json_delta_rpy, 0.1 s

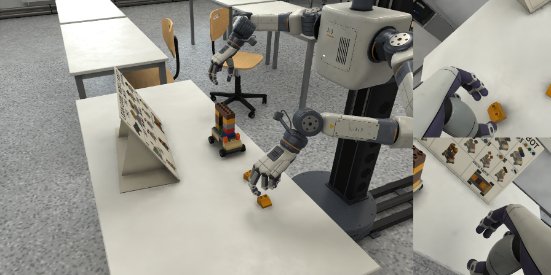R 510 -210 923, 0 0 -100, 100 -2 0, 43, tips 15 17 124, 24 76 126, 7 76 125, -10 40 66, -21 39 60. L 633 340 820, 0 0 -100, -100 -3 0, 43, tips 15 -18 124, 24 -75 125, 6 -76 125, -10 -40 66, -21 -39 59. Base. Camera 1066 959 1455, -32 -78 -53, -92 39 -2

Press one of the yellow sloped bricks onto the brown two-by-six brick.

{}
